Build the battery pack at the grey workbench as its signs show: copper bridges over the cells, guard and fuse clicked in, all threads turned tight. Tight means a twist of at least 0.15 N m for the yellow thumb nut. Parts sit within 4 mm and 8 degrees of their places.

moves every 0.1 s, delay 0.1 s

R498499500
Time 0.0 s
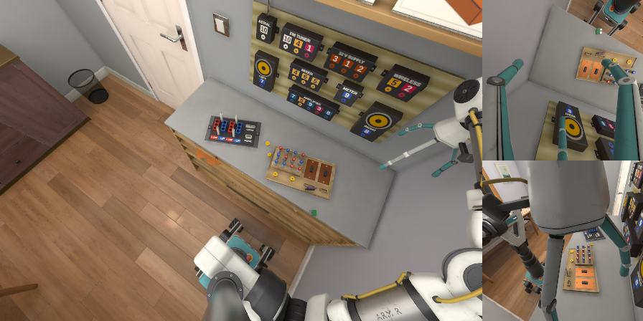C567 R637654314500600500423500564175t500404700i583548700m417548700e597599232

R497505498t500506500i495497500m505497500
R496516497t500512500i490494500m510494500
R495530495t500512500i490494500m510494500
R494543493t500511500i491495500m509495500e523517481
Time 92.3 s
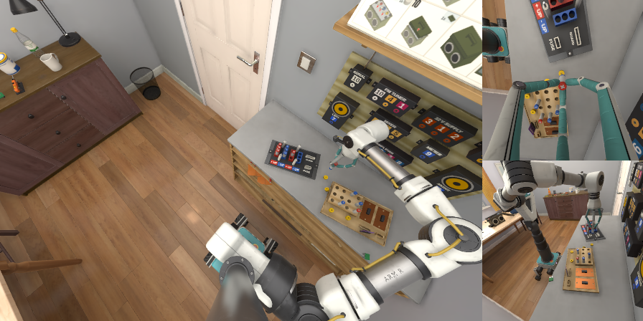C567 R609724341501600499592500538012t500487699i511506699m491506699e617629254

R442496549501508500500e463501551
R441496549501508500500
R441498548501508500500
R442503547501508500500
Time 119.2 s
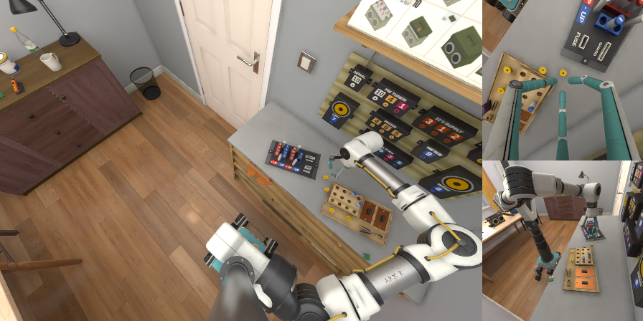C567 R620736329501600500547499588027t500480699i517510699m483510699e626636241

R553502453
R551505454
R549509456
R541514463499500500500
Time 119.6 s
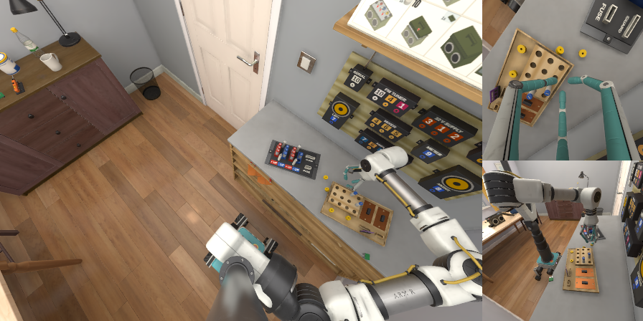C567 R636737315500600501547499588027t500480699i517510699m483510699e631638226

R531519472e506511479
R519518482
hold
hold
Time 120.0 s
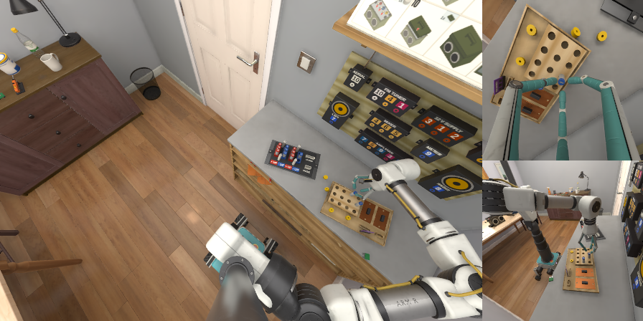C567 R644743308500600500547500588027t500480699i517510699m483510699e632641221

hold
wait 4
R498498501
hold
hold
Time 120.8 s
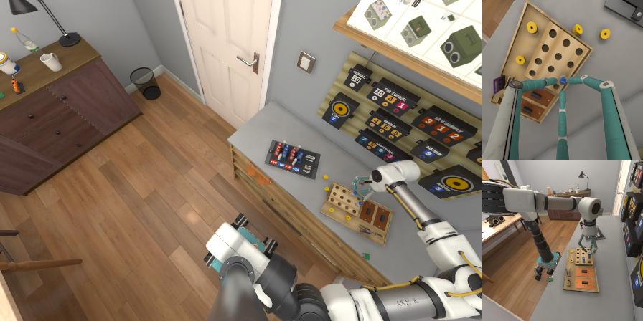C567 R644743308500600500547500588027t500480699i517510699m483510699e632641221

hold
hold
R499507500
R499515500
R499521500
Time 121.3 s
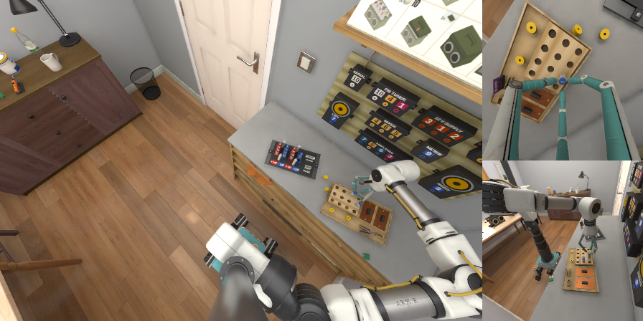C567 R644744308500600500547500588027t500480699i517510699m483510699e632641221

R499520499
R499513499
hold
R498502500
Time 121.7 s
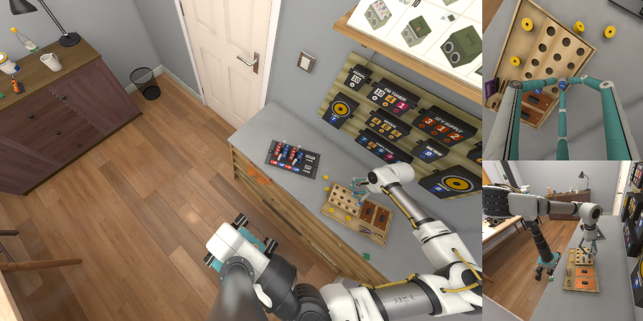C567 R644750308500600500547500588027t500480699i517510699m483510699e632645223

Rt500503500i498499500m502499500
Rt500505500i496498500m504498500
Rt500505500m504498500
Rt500505500i496498500m504498500
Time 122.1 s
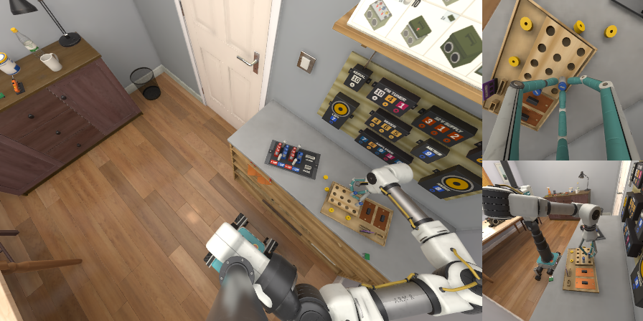C567 R644751308500600500547500588022t500483699i515509699m485509699e632645223

Rt500505500i497498500m504498500
Rt500505500i497498500m504498500
Rt500502499m503498499
Rt500507497i491495496m509494496
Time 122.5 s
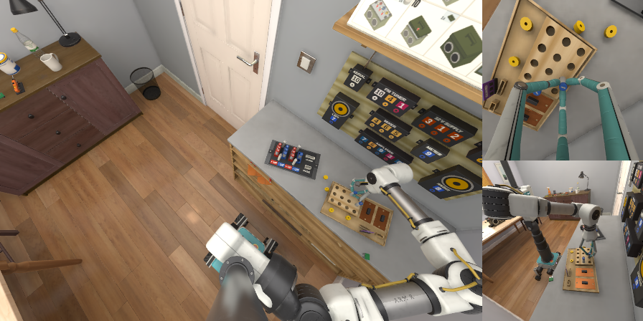C567 R644751308500600500547500588014t500488700i513507700m488507700e632645223

Rt500512495i484491493m516491493
Rt500513495i483490493m517490493
hold
hold
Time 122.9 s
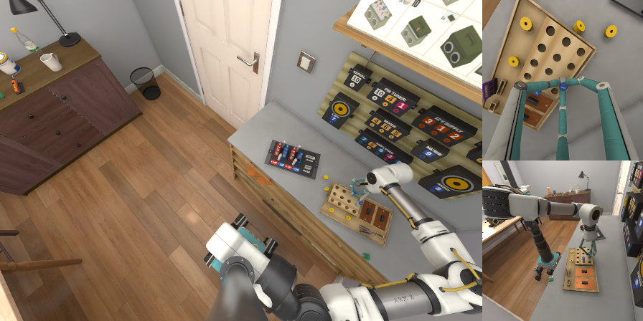C567 R644751308500600500547500588012t500489699i511506699m489507699e632645223

R498493500
R498486500
R499475500
R499465500e498485494
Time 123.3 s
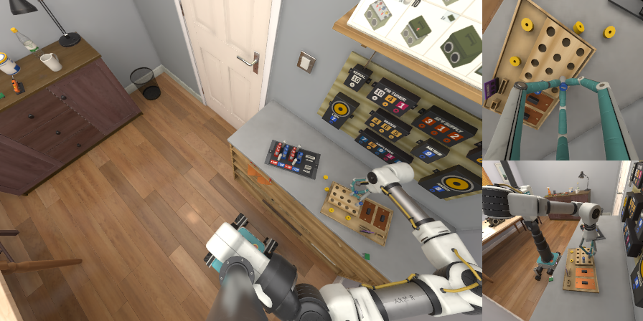C567 R644749308500600500547500588012t500489699i511506699m489507699e632644222

R498452500500501500500e497479494
R494442504500503500500e496476496
R481445516500509500500e493475508
R466455530500514500500
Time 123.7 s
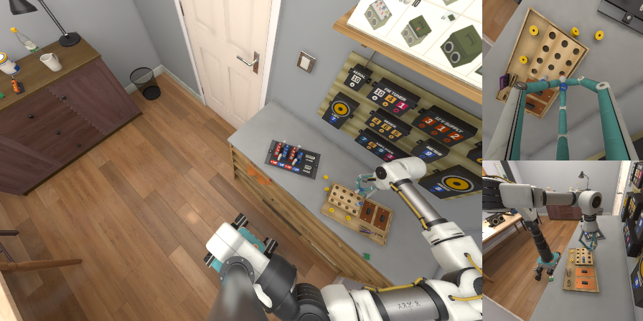C567 R643732310500600500550499587012t500489699i511506699m489507699e631637221

R454472543499518500500
R447483550499520499500
R444490552500521499500e482490551
R442494553500521499500i483491493m517490493e478491554
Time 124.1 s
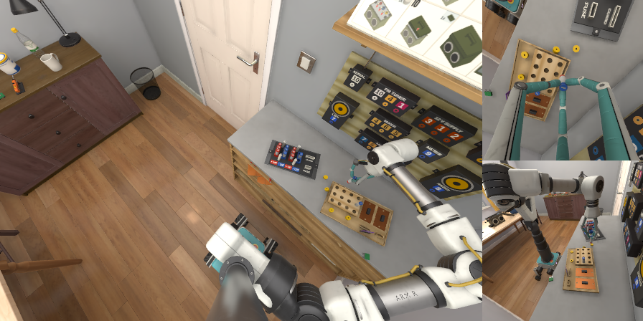C567 R631726322501600499564500577012t500489699i511506699m489507699e628632230

R442494553501521499500e475492555
R442495553501521500500e472494555
R443496553501521500500
R443496553501522499500
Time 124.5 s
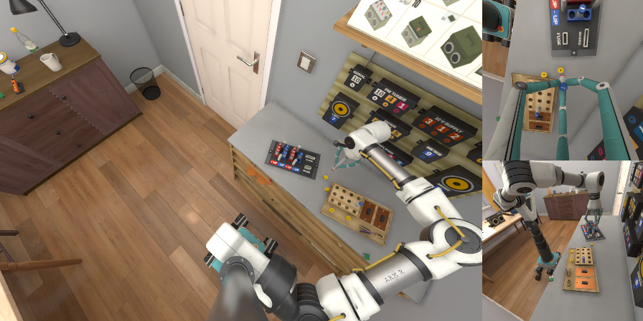C567 R611724340501600499582499557012t500489699i511507699m489507699e618629252

R443496553501521499500
R442496553501521499500e458502554
R442500552501521499500e455506554
R445508549501520499500e454511551
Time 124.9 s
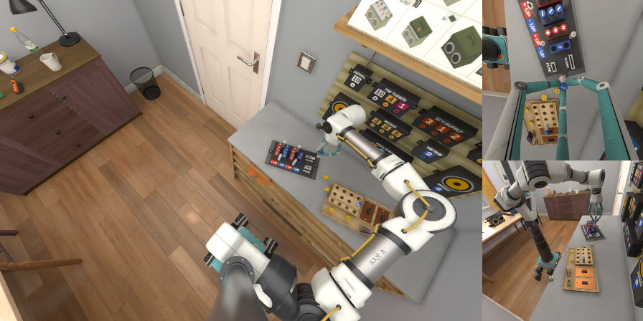C567 R594723357502600499593498537012t500489699i511507699m489507699e606629269

R457526538501517499500e464520541
R471542525501513500500e476527530
R486548513
R494543505
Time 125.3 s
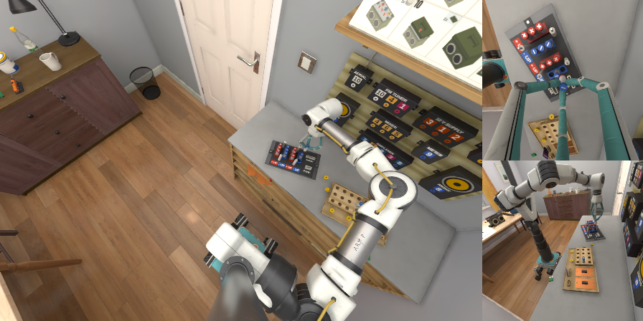C567 R584734367503600499598498522012t500489699i511507699m489507699e597636279

R497529501
hold
hold
hold
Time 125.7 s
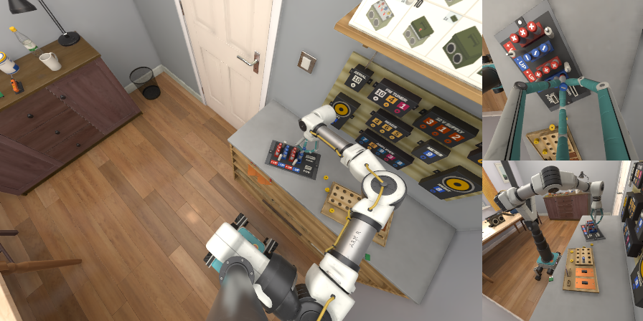C567 R583741367502600499598498521012t500489699i511507699m489507699e597640281

Rt500511497
hold
R499499500500500499500
R499503500499500498500
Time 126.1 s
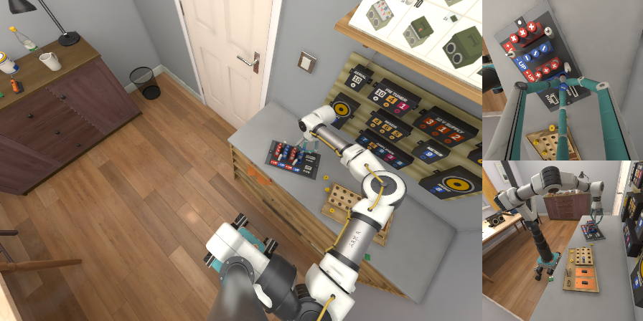C567 R583741367502600500598498521012t500489699i511507699m489507699e597640281

R498506501
R498509501499500498500
R498510501
R499512500
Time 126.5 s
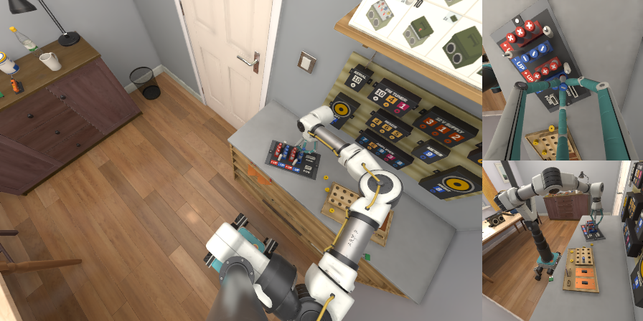C567 R583744368504600499598496521012t500489699i511507699m489507699e595641282

R499512499
R499512499
R499511499
R499508499
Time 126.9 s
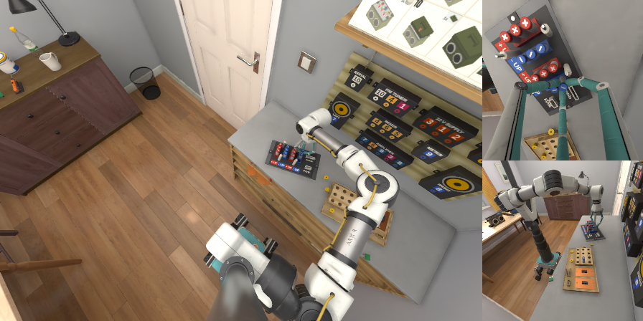C567 R583747367505600499598496521012t500489699i511507699m489507699e595643283

R499505500
R499502500t500511496m518491492
hold
hold
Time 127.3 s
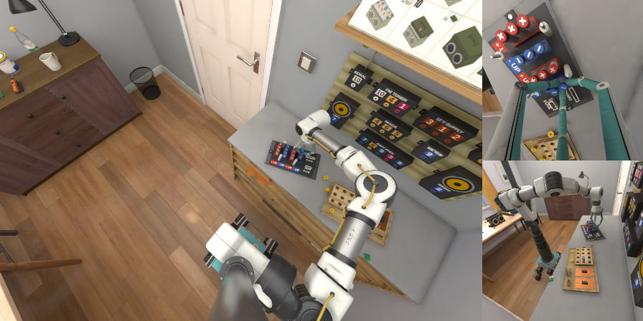C567 R583749367505600499598496521012t500489699i511507699m489507699e595645283

hold
hold
R499500499
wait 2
Rt500508497i486494495m513493495
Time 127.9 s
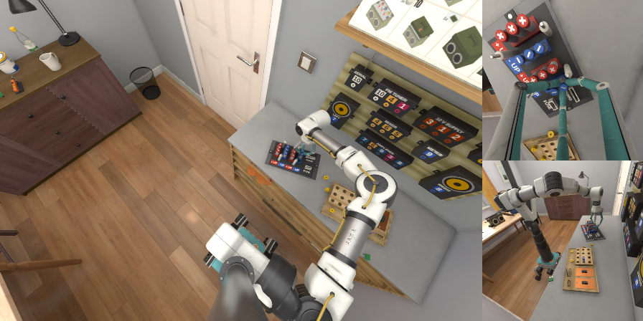C567 R584749367505600499598496521012t500489699i511507699m489507699e595645283

Rt500503499i495498498m504498498
Rt500499500i501500500m499500500
Rt500499500i501500500m499500500
Rt500498500i502501500m499501500
Rt500498500i502501500m499501500
Rt500497500i503502500m498502500
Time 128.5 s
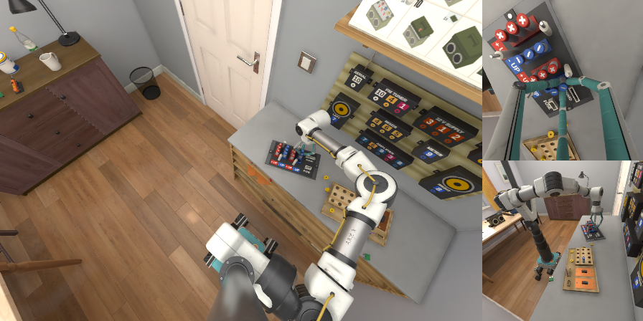C567 R584750367505600499598496521017t500487699i514508699m487508699e595645283

Rt500496500i501501500m498501500
hold
Rm499500500
R499497500t500499500i501500500
R499486500e498493500
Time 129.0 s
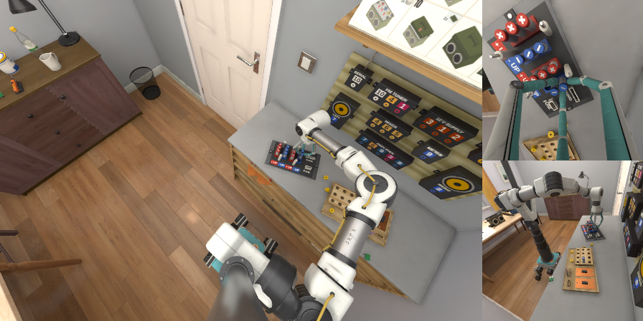C567 R584750367505600499598496521023t500482699i515509699m485509699e595645283

R500474498t500498500i502501500m498501500e500485498
R505460492500499500500e506475490
R512455484500497500500
R525463470500494501500
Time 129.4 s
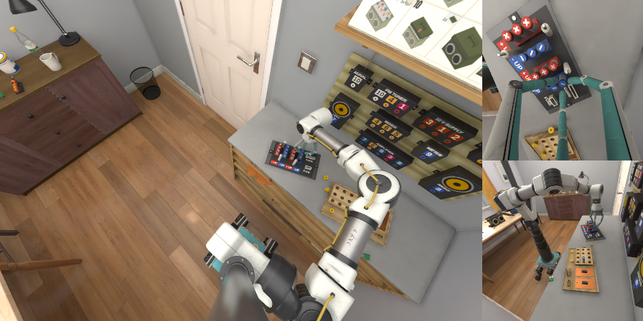C567 R584744367505600499598496521026t500481699i517510699m483510699e596641282

R536475459499492501500
R543488450499491501500e542487454
R546495446499491501500e541489450
R547499445500491501500e540492447
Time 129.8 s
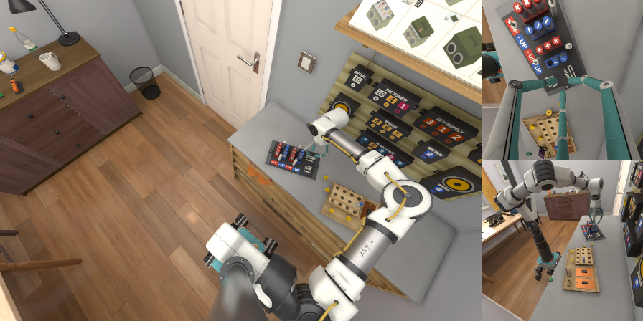C567 R596734354504600499596496529027t500480699i517510699m483510699e610632266

R546501444500491501500e537496448
R547502445500490501500e534498446
R547502445499490501500
R547502445499491501500
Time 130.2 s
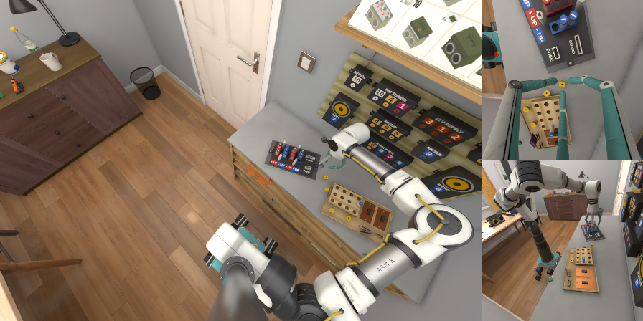C567 R609735339503600500593497537027t500480699i517510699m483510699e618631253

R547501445499491501500
R547502445500491501500e522504444
R547502445500491501500
R547502445500491501500
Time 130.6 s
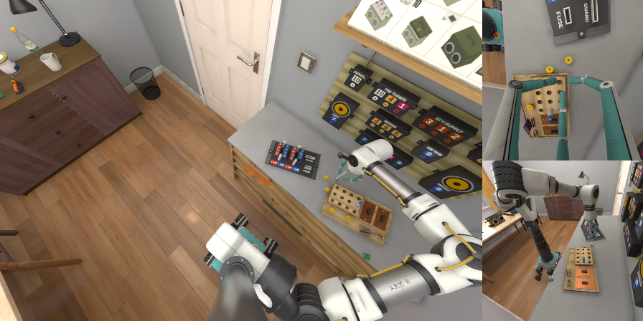C567 R626736320501600500588499548027t500480699i517510699m483510699e628632231

R546502445500491501500
R545505447500491501500e514522445
R542510450500491500500e511524450
R533516460499492500500e508524463
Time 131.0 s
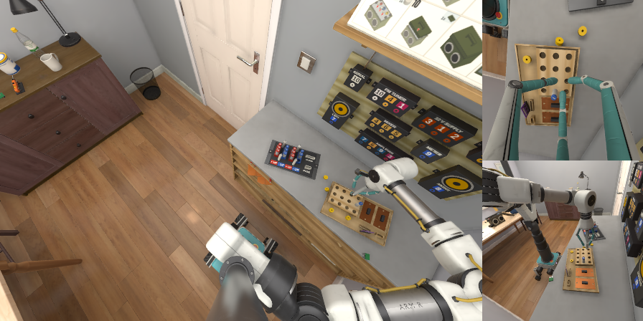C567 R641737303500600500583500556027t500480699i517510699m483510699e632637214

R523519473500494500500e505519476
R512515485e503513489
R505509493e501505495
Re501504499
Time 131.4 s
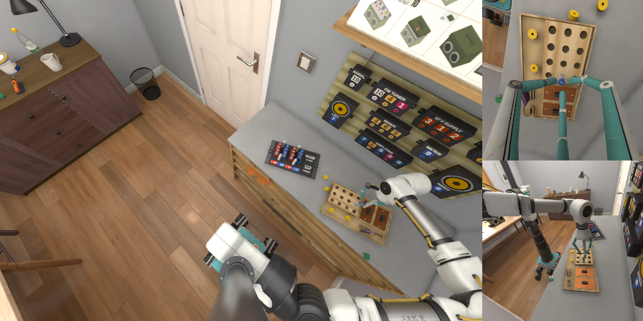C567 R648743295500600500579500561027t500480699i517510699m483510699e633641208

hold
hold
hold
R498507500
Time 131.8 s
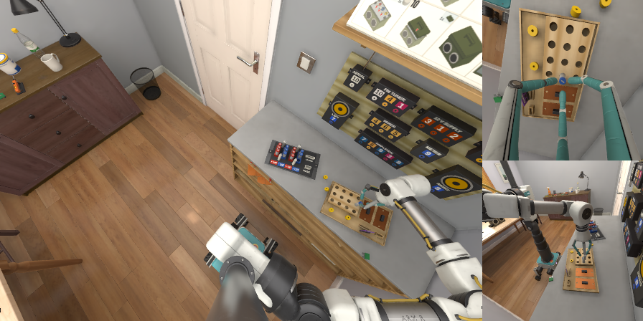C567 R648744295500600500579500562027t500480699i517510699m483510699e633642208

R498515500
R498520500
R498520500
R498513500
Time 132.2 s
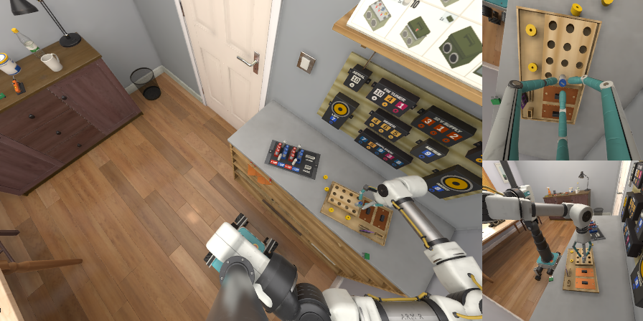C567 R648749295500600500579500562027t500480699i517510699m483510699e634644209

hold
hold
Rt500502500i498499500m502499500
Rt500504500i496498500m504497500
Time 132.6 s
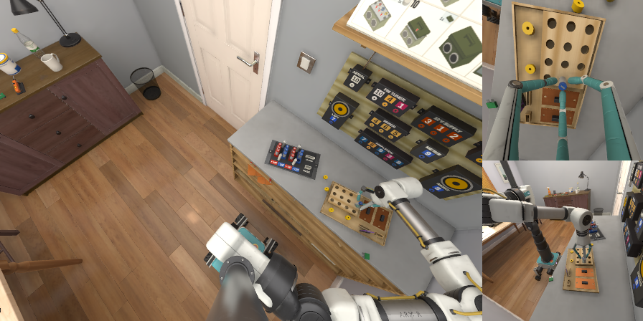C567 R648751295500600500579500562027t500480699i517510699m483510699e634645210

hold
Rt500504500i496498500m504497500
Rt500504500i497498500m504498500
Rt500504500i497498500m504498500
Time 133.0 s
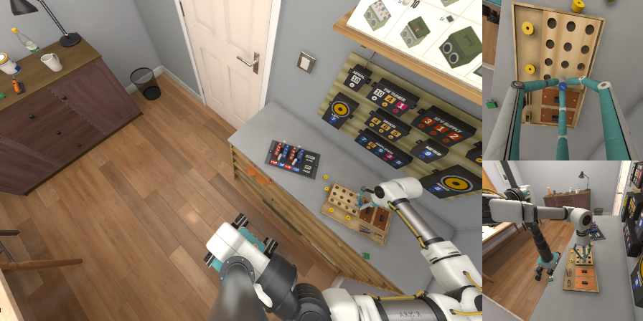C567 R648752295500600500579500562017t500485699i513508699m487507699e634645210

Rt500501500i499499500m502499500
Rt500505498i492496497m508495497
Rt500510496i486492494m514492494
Rt500513495i483490492m517490492
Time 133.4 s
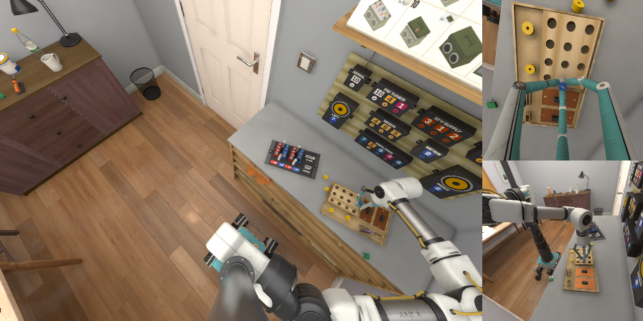C567 R648752295500600500579500562013t500487699i512507699m489506700e634645209

Ri483490493
Rt500511496
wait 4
R499498500
hold
hold
R498492500
R498486500
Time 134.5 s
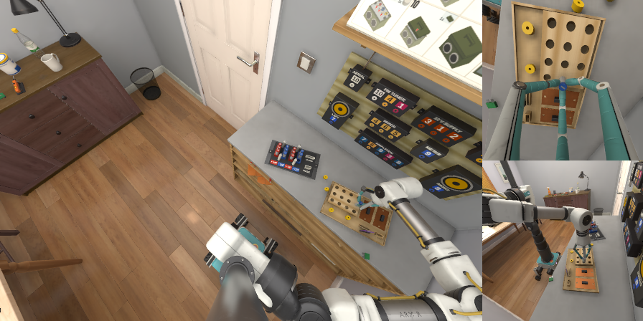C567 R648751295500600500579500562012t500488698i511506699m489506699e634645210

R498477500e498489497
R498469499e498487496
R498456500499499500500e497484494
R496445502e496480494
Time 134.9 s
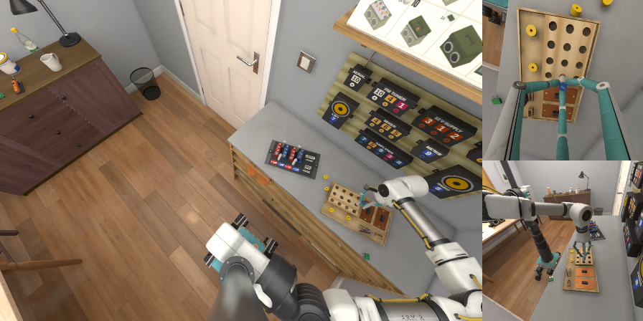C567 R648742295500600500579500562012t500488698i511506699m489506699e633641208

R484445512500496500500e495478503
R471453525500493499500
R457467538500491499500i483492494m517491493
R449480546499490499500
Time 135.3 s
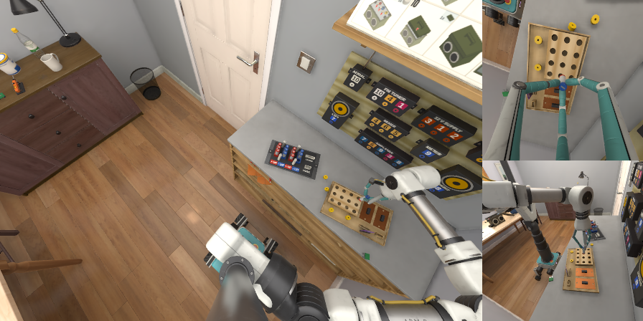C567 R641727301501600501575499566012t500488698i511507699m489506699e631634211

R445489549499489500500e492491548
R443493550500489500500e490492549
R443495550501489500500e487492551
R443496550501489500500e485494551
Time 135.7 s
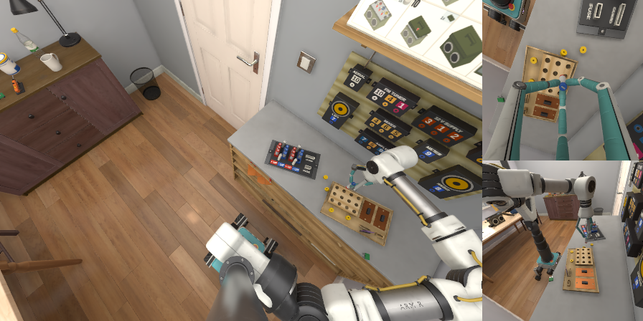C567 R627725314501600500568500574012t500488698i511507699m489506699e629631223

R443496550500489500500e482496554
R442496551500489500500e480499554
R442496550500489500500e477500554
R442496550501489500500e474501554
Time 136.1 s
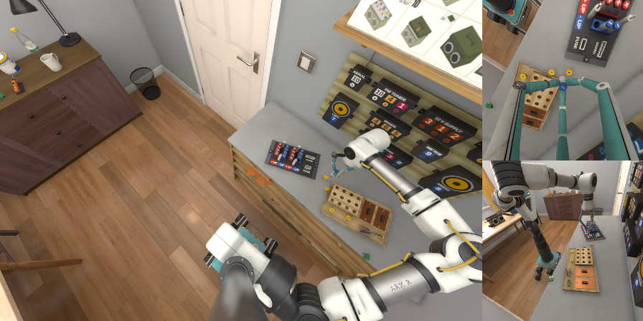C567 R607724332501600500557500582012t500488698i511507699m489506699e622629244

R443496550501489499500e471502553
R443497550501489499500e468504553
R443502550501489499500e465507553
R446510547500489500500
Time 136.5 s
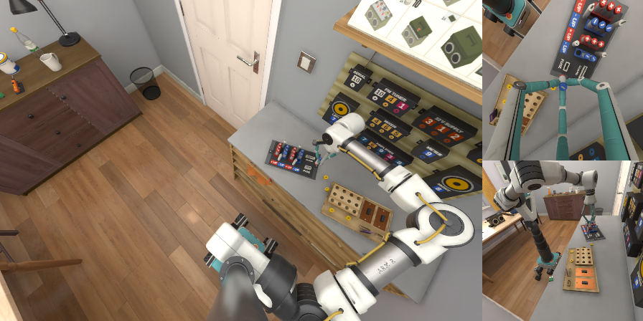C567 R593723346502600500548499588012t500488698i511507699m489506699e615629257

R458527536500491500500
R473542523500494500500t500510497i483490493m518492493
R486547511501496500500
R494542504e497523511
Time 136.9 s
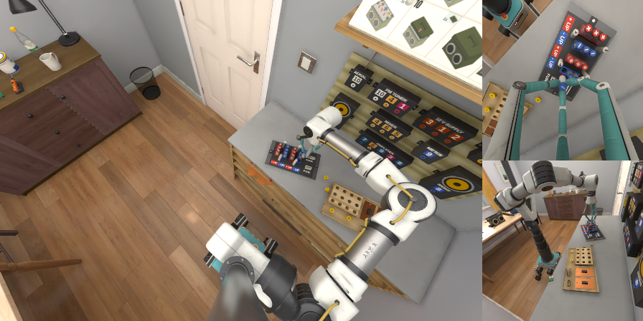C567 R581732356502600500540500592012t500488698i511507699m490506699e607635271

R497528500e499514506
Re499508503
hold
hold
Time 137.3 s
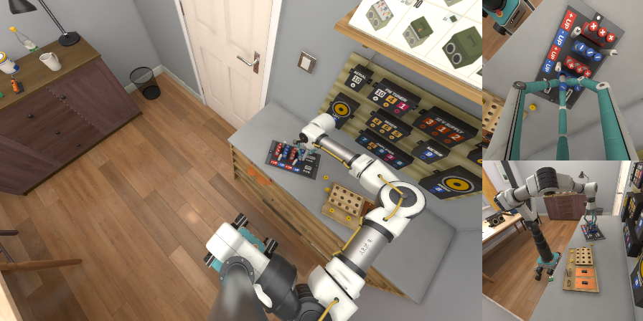C567 R580741357502600500539499592012t500488698i511506699m490506699e606640273

hold
hold
R499503500501500500500
R498507499502500499500
R499510499
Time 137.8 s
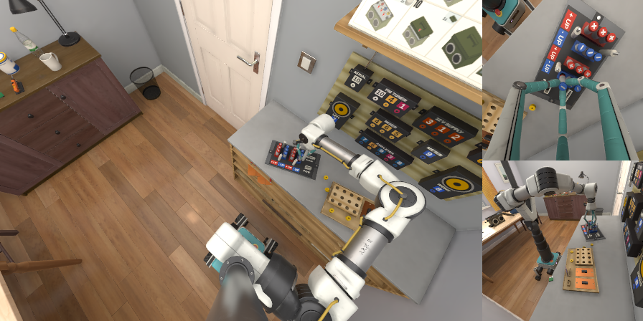C567 R580742357502600501539498592012t500488698i511506699m490506699e606640273

R499511499i482492493m517491493
R499512500
R499512500
R499512500
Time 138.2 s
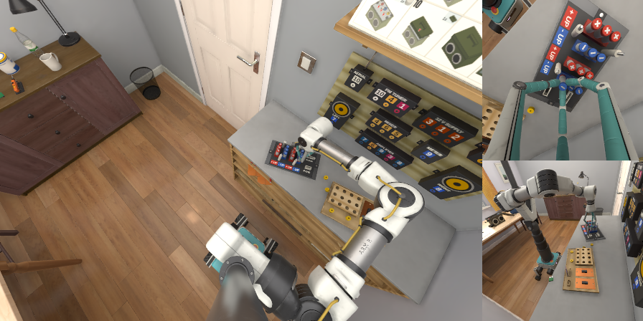C567 R580746357503600502539497592012t500488698i511507699m490506699e606643273

R499511500
R498508500
R498505500
hold
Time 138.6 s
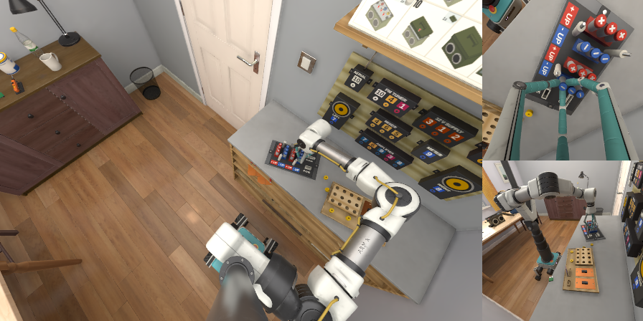C567 R580749357503600502539497592012t500488698i511507699m490506699e606645274

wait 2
Rt500508498i487493495m513493495
Rt500503499i496498498m504498498
Rt500499500i501500500m499500500
Rt500499500i501501500m499501500
Rt500498500i501501500m499501500
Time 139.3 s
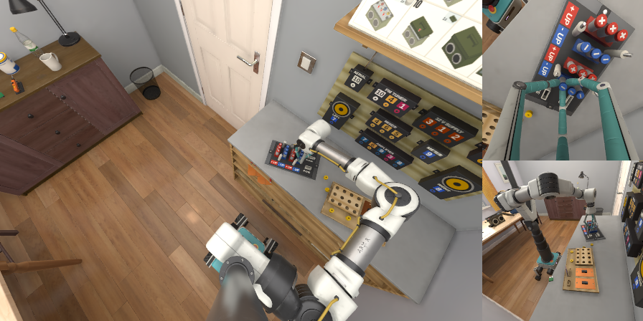C567 R580750357503600502539497592016t500486699i513508699m487507699e606645274

Rt500498500i502501500m499501500
Rt500498500i502501500m498501500
Rm498501500
R499497499t500498500m498501500
R499486499i501500500
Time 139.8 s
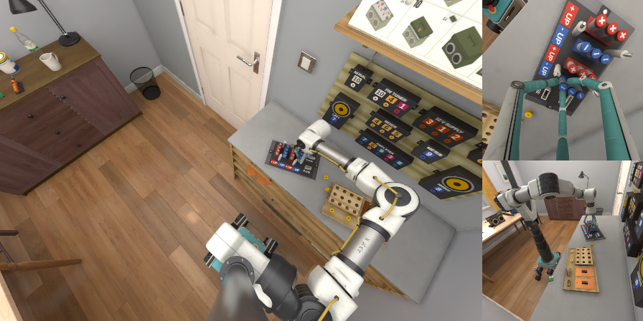C567 R580750357503600502539497592021t500484699i515509699m485509699e606645274

R500472498t500496500i503501500m497502500
R507459492500494500500t500495500i504502500m496502500e508478486
R517455483499488500500
R532463472499481500500t500498501
